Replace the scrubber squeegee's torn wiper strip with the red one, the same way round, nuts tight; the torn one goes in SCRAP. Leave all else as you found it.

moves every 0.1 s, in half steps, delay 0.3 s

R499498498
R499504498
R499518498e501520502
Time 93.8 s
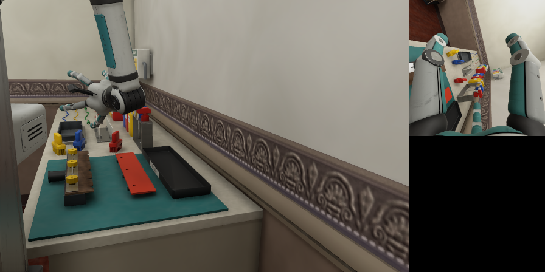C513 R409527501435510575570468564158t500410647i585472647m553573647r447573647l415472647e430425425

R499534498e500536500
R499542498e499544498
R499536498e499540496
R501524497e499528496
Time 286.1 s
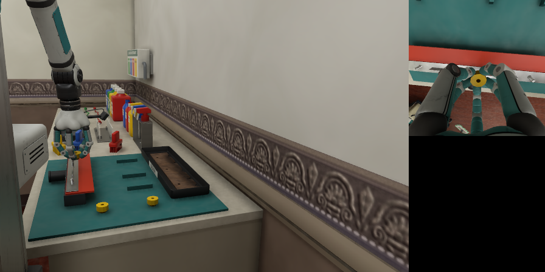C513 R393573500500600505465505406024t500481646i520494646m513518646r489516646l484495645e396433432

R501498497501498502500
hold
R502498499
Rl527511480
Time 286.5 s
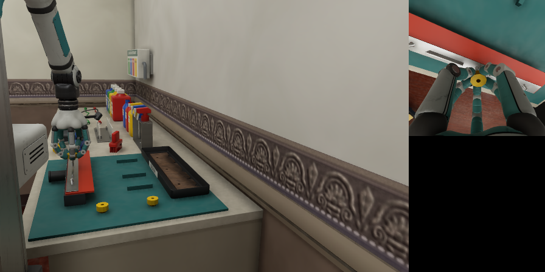C513 R391574501500600500483500401024t500481646i520493646m513518646r489516646l484495645e395434434

hold
hold
R503498497
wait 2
R502498499
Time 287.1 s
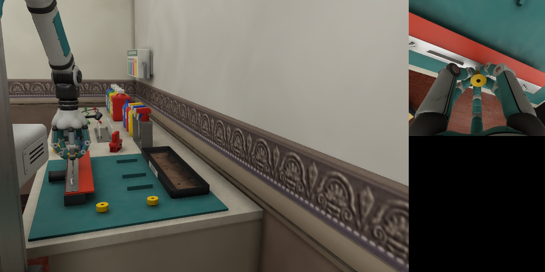C513 R391574501499600500483500401024t500481646i520493646m513518646r489516646l484495645e395434433

hold
R500502500
R499508503i464511472l526511481
R497514503
R498516501
R500514500
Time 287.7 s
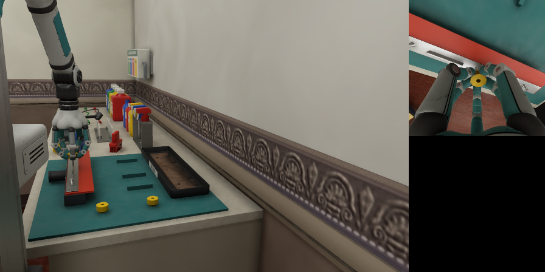C513 R391574501499600500483500401024t500481646i520494646m513518646r489516646l484495645e395435434

R502506499
hold
hold
R501506497
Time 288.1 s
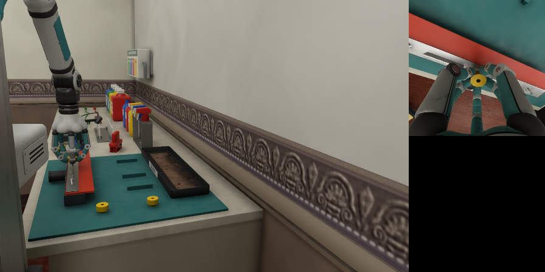C513 R391577502499600500483500401024t500481646i520494646m513518646r489516646l484495645e395437436

R501512497499506498500
R502510499499542498500
R502502499500582500500i464512472r520472475l525511482
R503498497501604502500
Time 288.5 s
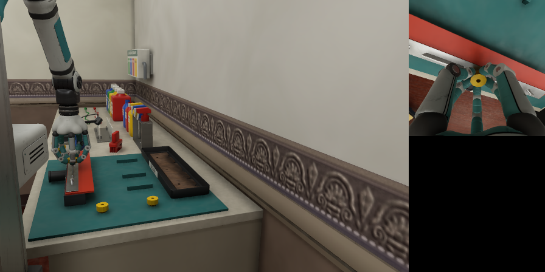C513 R391579502500600500482500402024t500481646i520494646m513518646r489516646l484495645e395437437

R503498497500606500500
R500498496500606500500
R500498496500606500500
R500498496501608502500
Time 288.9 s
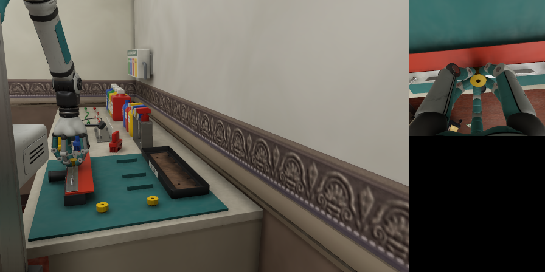C513 R391579502500600500424500435024t500481646i520494646m512518646r488516646l484495646e395438437

R500498494500608500500
R500498494500606500500
R498498494500606500500
R498498494501606502500
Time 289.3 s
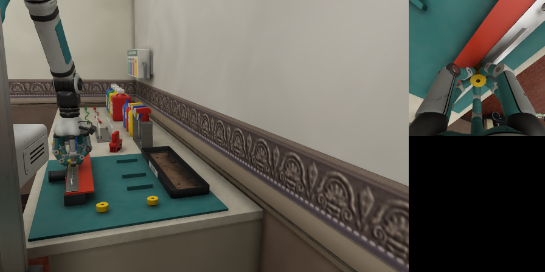C513 R392579502500600500400500507024t500481646i520494646m512518646r488516646l484495646e395437437

R499498496501606502500t500526482i465511473m483468474r521472475
R499498496500608500500
R497498497500608500500
R497498497501606502500
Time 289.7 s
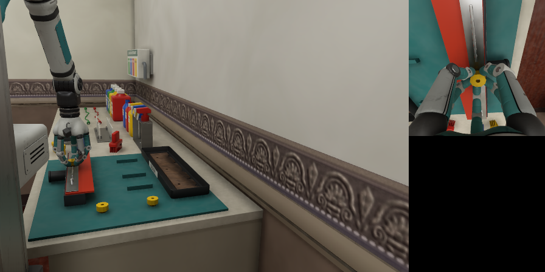C513 R392580501500600500434500575024t500481646i520494646m512518646r488516646l484495646e395437437

R497498499501606502500
R497498499500606500500
R497498499500606500500
R498498501500606500500
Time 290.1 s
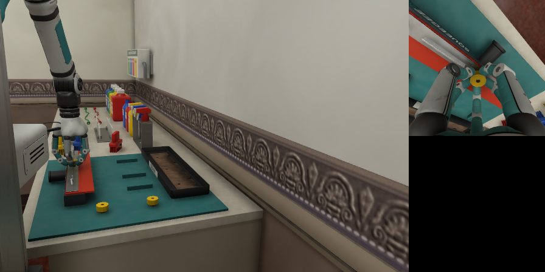C513 R392580501500600500506500600024t500481646i520494646m512518646r488516646l484495646e395437437

R498498501500608500500
R498496501500608500500
R501496502502606499500
R501498502502606499500
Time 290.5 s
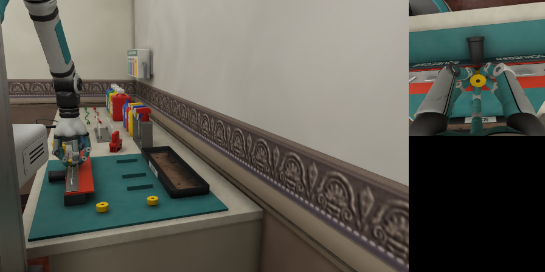C513 R391580501500600499568500574024t500481646i520494646m512518646r488516646l484495646e395437437

R501496502502606499500
R503496501501606502500m483467474r522472475l525512483
R503496501501608502500
R503496501500608500500
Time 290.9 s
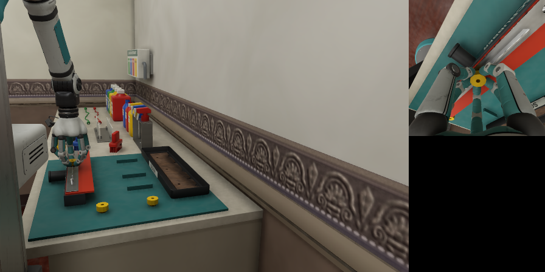C513 R391580501500600500600500504024t500481646i520494646m512518646r488516646l484495646e395437437

R504496500499606498500t500515491i478507487m489480487r513483488l515507491
R504496500500606500500t500501499i498501499m499498499r501498499l501501499
R504496499500596500500t500499500i501500500m500501500r499500500l500500499
R506498498500560500500l500500499
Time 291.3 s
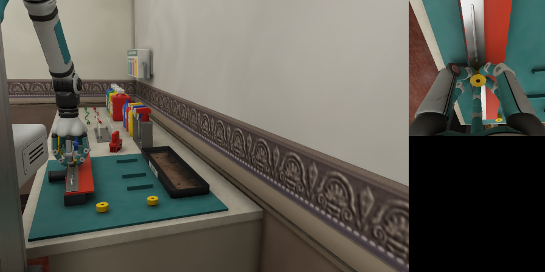C513 R391580501500600500567500426025t500481646i520493646m513518646r489517646l483495646e395437437

R506496498500512500500t500500499m500500499r500500499l500500499
R504490499500456500500i500500499m501500499r500501499l500500499
R504484499500414500500t500497499i504499500m503503500r499503499l497500499
R501486497502394499500t500494500i506498500m505505500r496506500l492499499
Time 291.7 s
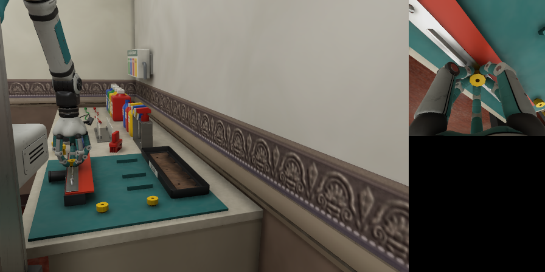C513 R391579501500600500529500404029t500478647i522493647m513519646r486518646l481493647e395437437

R501492497502392499500l492499499
R501496497500394500500i503499500m501502500r498503501
R502498499500394500500l498499501
R502500499500394500500
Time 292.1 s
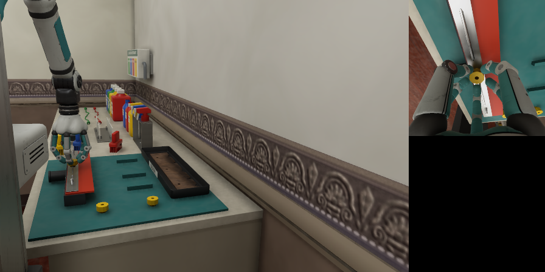C513 R391577501500600501584500445040t500473646i526491646m517523646r484522646l475492646e395436436

R501498497500394500500
R501498497500394500500l501500500
R502498499500394500500
R502498499500394500500
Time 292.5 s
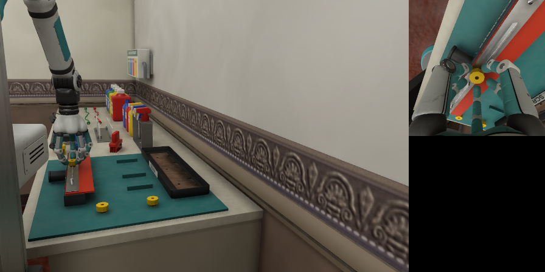C513 R391577501500600500598500520041t500471646i527491646m517523646r483523646l472491647e395436436

R502498499500394500500
R501498497500394500500
R501498497500394500500
R501498497500392500500
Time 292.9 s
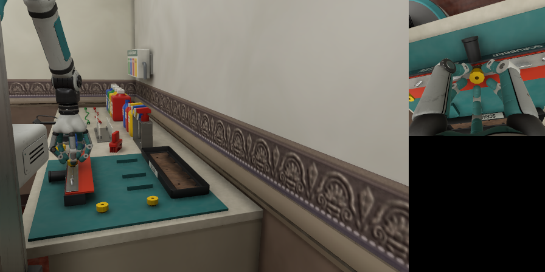C513 R391577501500600500556500583041t500471646i527491646m517523646r483523646l473491647e395436436

R502498499500392500500
R502500499500394500500
R501500497500394500500
R501498497500394500500
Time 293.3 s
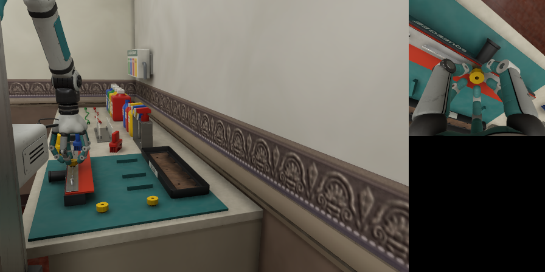C513 R391577501500600500480500598041t500471646i527491646m517523646r483523646l473491647e395436436

R502498499500394500500
R502498499500394500500
R501498497500394500500
R501498497500394500500
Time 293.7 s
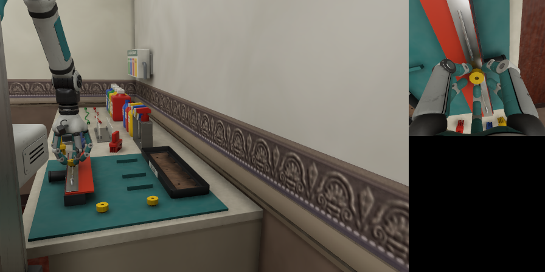C513 R391577501500600500417500556041t500471646i527491646m517523646r483523646l473491647e395436436

R501498497500394500500
R500498500500394500500
R500498500501392502500
R502498499501392502500
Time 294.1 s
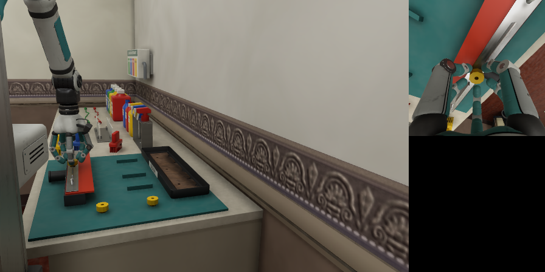C513 R391577501500600500402500482041t500471646i527491646m517523646r484523646l473491647e395436436

R503498497502394499500
R501498497502394499500
R501500497500406500500
R502506499500446500500
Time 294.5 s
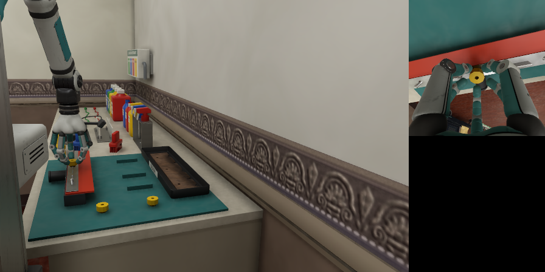C513 R391577501500600500444500417041t500471646i527491646m517523646r484523646l473491647e395436436

R502512499t500502500i498501500m500499500r501498500l502501500
R501510497t500504500i496501500m498497500r503496500l505501500
R501504497
Rt500504500i496501500m498497500r503496500l505501500
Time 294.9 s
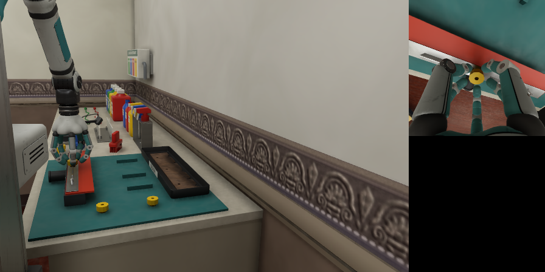C513 R391578501500600500484500401041t500471646i527491646m517523646r484523646l473491647e395437436

Rt500504500i496502500m498497500r503496500l505502500
Rt500504500i496502500m498497500r503496500l505502500
Rt500504500i496502500m498497500r503496500l500501500
R501500497500512500500t500499500i499500500m498497500r500499500l500500499
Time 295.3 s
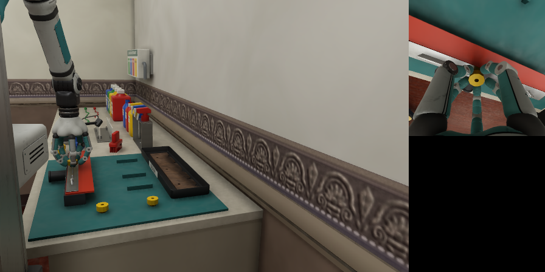C513 R391579501500600500483500401032t500476646i523492646m515520646r486519647l477492647e395437437

R501500497500552500500m499499500
R501500497500590500500t500508496i489504494m494492495r507490494l513504494
R502500499500606500500t500519491i476508486m486482487r515479485l526508486
R502498499500608500500t500527483i467511475m480473476r521470474l535511475
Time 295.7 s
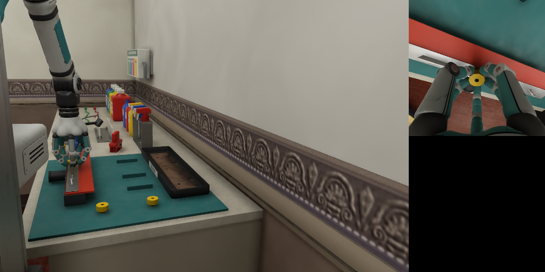C513 R391579501500600500468500405028t500477647i521493647m513518647r488517647l478493647e395437437

R501498497500608500500m480473476l534510475
R501498497500608500500t500525484r519470474l533510476
R503496497500608500500i467510476
R503496497500608500500
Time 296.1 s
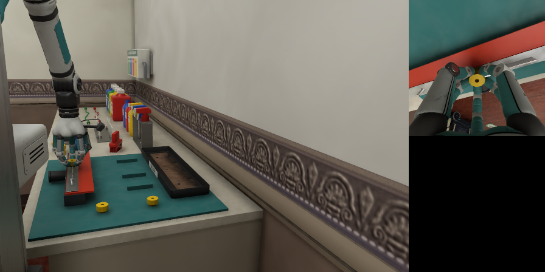C513 R391580501500600500410500455024t500480646i519494646m512517645r490516646l481494646e395437437

R501496497500608500500
R501496497500608500500
R501496497500610500500
R501496497501610502500
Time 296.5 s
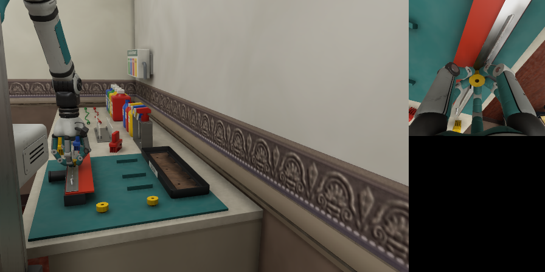C513 R391580501500600500405500532024t500480646i519494646m512517645r490516646l481494646e395437437

R501496497501608502500
R501496497500608500500
R501496497498608501500r518469474
R501496497500608500500
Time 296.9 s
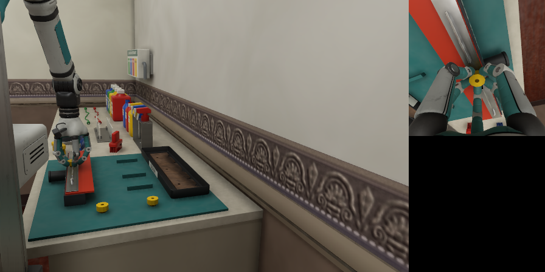C513 R391580501500600500449500586024t500480646i519494646m512517645r490516646l482494646e395437437

R501496497500608500500
R499496498500608500500
R499496498501610502500
R499496498500610500500
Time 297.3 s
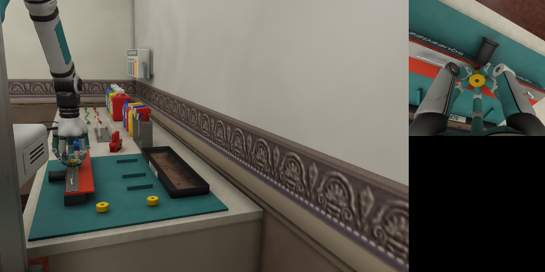C513 R391580501500600500534500594024t500480646i519494646m512517645r490516646l482494646e395438437

R501496497500608500500
R501496497500608500500
R501496497500608500500m482472476r517469474l532510477
R499496498500608500500
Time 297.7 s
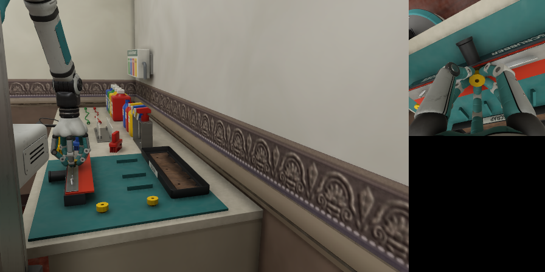C513 R391580501500600500591500541024t500480646i519494646m512517645r490516646l482494646e395438437

R499496498500608500500
R502496499502610499500
R502496499502610499500t500520488i473509482m485477482r515475480l526508483
R502496499500608500500t500508496i489504495m494490495r506489494l511504495
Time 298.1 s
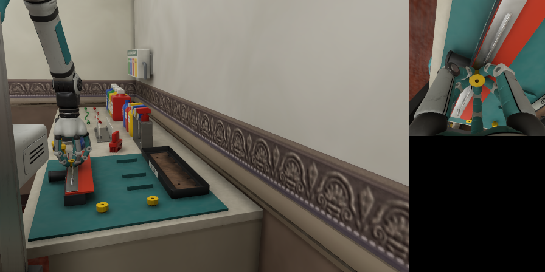C513 R391580501500600500593500464024t500480646i519494646m512517645r490516646l482494646e395438437

R502498499500604500500t500499500i500500501m500500501r501500500l500501500
R502498499500572500500i501500500m500501500r500501500l500500499
R501496497m500501499l500500499
R501492497500472500500t500500499i500500499r500500499l500500499
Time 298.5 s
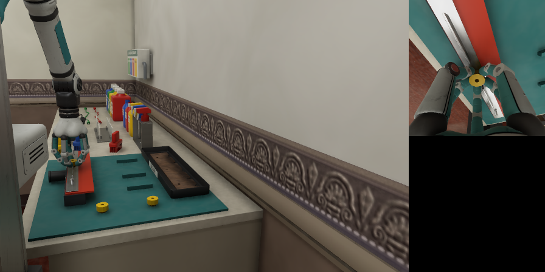C513 R391580501500600500540500408026t500478646i520494647m513517646r489517647l480494647e395438437

R501486497500424500500t500498499i502500499m501502499r499501499l499499499
R502484499500400500500t500494500i505498499m504504500r495505499l494498500
R502490499500394500500i506497499m504505500r494506499l493498499
R502496499501392502500t500497501i505498500m503503501l495498501
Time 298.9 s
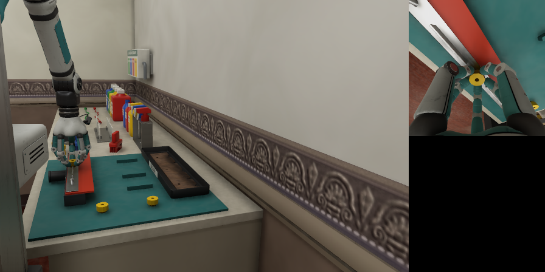C513 R391578501500600500551500414030t500477646i522494646m513519646r488519647l478493646e395437436

R501500497501392502500i502499501m501501501r498502501l498499501
R501498497500394500500l500500501
R501498497500394500500r500499501
R502498499500394500500t500499500r500499500
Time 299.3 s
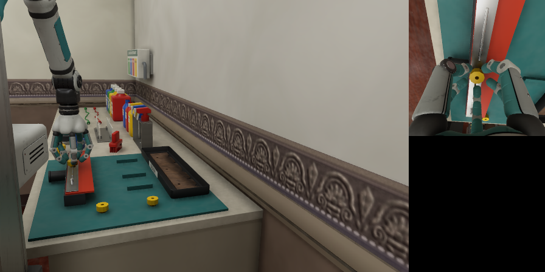C513 R391578501500600500597500476041t500472647i528491646m517523646r483524646l472491646e395436436

R502500499500394500500
R501498497500394500500
R501498497501394502500
R501498497501394502500
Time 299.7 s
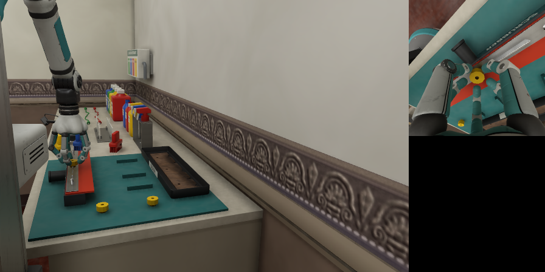C513 R391578501500600500586500551041t500471647i527491647m517523647r483523647l473491647e395436436

R502498499500394500500
R502498499500394500500
R501498497500392500500
R501498497500392500500
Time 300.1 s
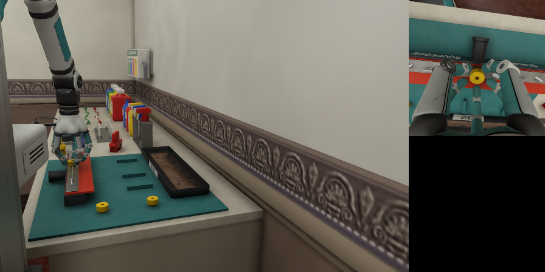C513 R391578501500600500535500594041t500471647i527491647m517523647r483523647l473491647e395436436

R502498499502394499500
R502498499500394500500
R501498497500394500500
R501500497500394500500
